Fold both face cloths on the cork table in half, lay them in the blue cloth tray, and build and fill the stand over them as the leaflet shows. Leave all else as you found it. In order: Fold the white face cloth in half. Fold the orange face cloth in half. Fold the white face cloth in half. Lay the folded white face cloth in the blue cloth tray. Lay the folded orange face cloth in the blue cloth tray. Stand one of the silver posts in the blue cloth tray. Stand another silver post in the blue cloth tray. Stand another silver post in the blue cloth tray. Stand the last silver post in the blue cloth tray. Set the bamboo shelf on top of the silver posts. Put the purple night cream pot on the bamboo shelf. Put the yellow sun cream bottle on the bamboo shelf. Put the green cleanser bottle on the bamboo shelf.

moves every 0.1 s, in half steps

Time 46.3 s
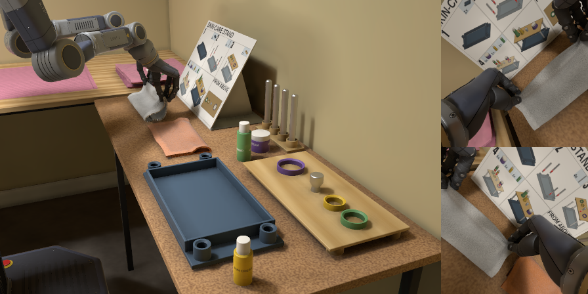C525 R455613598497600498581503558001t515536626i522552626m504553627r487547622l473549609e405562511 L435612642497600500402497479001t516464625i522448626m505448626r487453622l472451609e348567596

hold
hold
L497500499
R497498499
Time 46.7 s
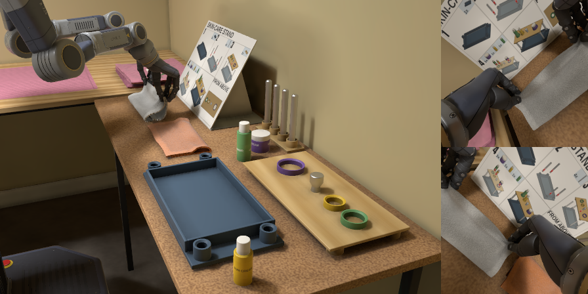C525 R455613598497600498581504558001t515536626i522552626m504553627r487547622l473549609e405562511 L436613642497600499402497479001t515463625i522447626m505448626r487453622l472451609e348567596

L496500500
R498498501
L497500499
hold
hold
